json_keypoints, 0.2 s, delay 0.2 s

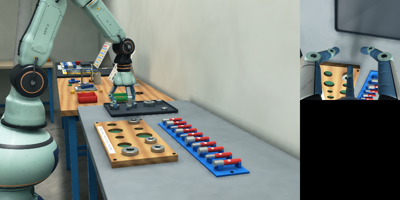R 346 89 52, 0 -2 -100, 93 -38 1, 62, tips 0 -39 146, 34 20 147, -34 20 146. Base. Camera 53 -1337 380, 27 94 -20, 96 -27 0
{"arm": {"points": [345.0, 90.8, 172.1, 307.7, 104.1, 51.7, 383.5, 73.2, 52.6], "thumb": [0.0, -38.7, 146.1], "index": [33.7, 19.5, 146.7], "middle": [-33.7, 19.7, 146.3]}, "base": [0.0, 0.0, 0.000]}

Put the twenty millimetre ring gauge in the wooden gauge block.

{"arm": {"points": [339.9, 185.6, 169.6, 308.2, 210.2, 49.4, 372.4, 159.8, 49.8], "thumb": [0.0, -38.8, 146.0], "index": [33.6, 19.6, 146.8], "middle": [-33.9, 19.8, 146.3]}}
